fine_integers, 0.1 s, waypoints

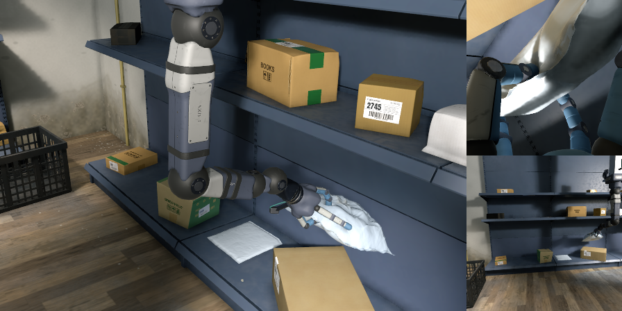R 419 14 504, 78 3 -63, 63 2 78, 34, tips 0 -20 143, 110 0 134, 0 30 147, -104 1 138. Base. Camera -534 -911 1217, 52 76 -38, 83 -56 1
41865,1446,50409,16681,17211,8248,3402,0,-2046,14255,10953,29,13364,-9,2956,14670,-10420,108,13776,0,0,0

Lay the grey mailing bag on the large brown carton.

34731,1172,45417,17279,17848,7474,2012,0,353,12863,10304,-44,13843,-8,-1427,11637,-10034,-3,13986,3,2,-4
